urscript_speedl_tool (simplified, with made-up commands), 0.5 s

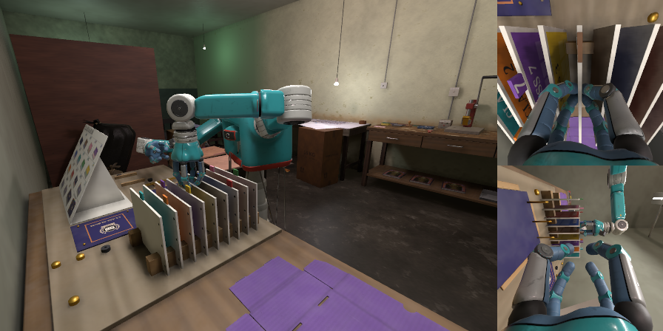R -356 244 943, 66 1 -75, -53 -70 -47, 28, tips 0 -21 123, 21 0 123, 0 21 123, -21 0 123. L -169 252 626, -1 100 0, 8 0 100, 6, tips 0 9 122, 10 0 123, 0 -10 123, -9 0 123. Base. Camera 410, 0 30 95, 100 1 0

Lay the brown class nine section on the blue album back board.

right: speedl(in_tool([0.000, 0.000, 0.000, 0.00, 0.00, 0.00]), a=5)
right: rq_move(198)
right: set_thumb([0.000, 0.000, 0.000])
right: set_index([0.000, 0.000, 0.000])
right: set_middle([0.000, 0.000, 0.000])
right: set_ring([0.000, 0.000, 0.000])
left: speedl(in_tool([0.001, 0.000, -0.037, 0.00, 0.00, 0.00]), a=5)
left: rq_move(255)
left: set_thumb([0.000, -0.020, -0.017])
left: set_index([-0.027, 0.000, -0.031])
left: set_middle([0.000, 0.027, -0.031])
left: set_ring([0.027, 0.000, -0.032])
set_base([0.000, 0.000, 0.000])
